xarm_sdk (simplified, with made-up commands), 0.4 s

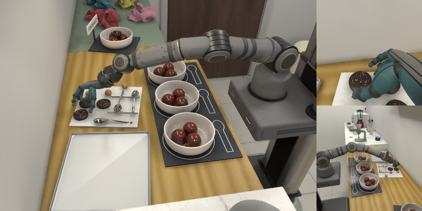R 767 3 42, 38 52 -77, 81 -59 0, 42, tips 13 2 104, 13 76 105, 5 37 63. Base. Camera 623 815 697, -12 -76 -64, -99 16 0
arm.set_servo_cartesian([766.5, 3.4, 41.6, -179.8, -39.8, 53.8])
arm.set_gripper_position(438)
arm.move_thumb(12.9, 2.5, 104.5)
arm.move_index(13.2, 76.3, 104.9)
arm.move_middle(5.1, 36.8, 63.0)
base.move(0.0, 0.0, 0.0)

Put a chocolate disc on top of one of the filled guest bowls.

arm.set_servo_cartesian([775.2, 11.9, 17.4, -179.9, -39.9, 53.8])
arm.set_gripper_position(366)
arm.move_thumb(12.9, 7.4, 104.5)
arm.move_index(13.2, 69.3, 104.9)
arm.move_middle(5.1, 36.9, 63.0)
base.move(0.0, -0.1, 0.0)
